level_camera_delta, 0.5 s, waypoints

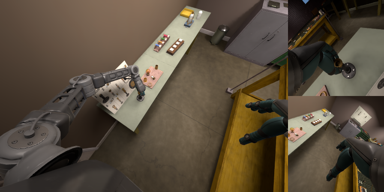R 300 281 49, 0 100 0, 57 0 82, 96, tips 15 -12 123, 21 106 124, 4 106 125, -13 107 122. L -35 769 394, 0 100 1, -59 -1 81, 33, tips 17 -21 124, 24 -68 125, 7 -68 125, -10 -43 56. Base. Camera 1748, 0 90 43, 100 0 0

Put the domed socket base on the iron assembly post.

R501500500 L503497497499558500485t501476494i498510498m500507497r500500500 B500500500
